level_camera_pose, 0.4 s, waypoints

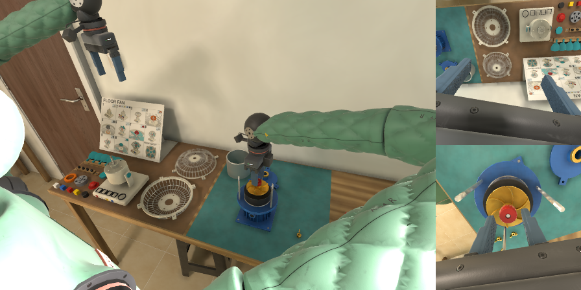R 91 595 602, 0 100 0, 54 0 84, 40. L -359 237 740, 0 100 0, -78 0 63, 110. Base. Camera 1571, -5 59 81, 100 8 0
R523649400500600500554500584040 L410559435500600500422500563110 B500500500

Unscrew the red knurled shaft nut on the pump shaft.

R523653400500600500554500584040
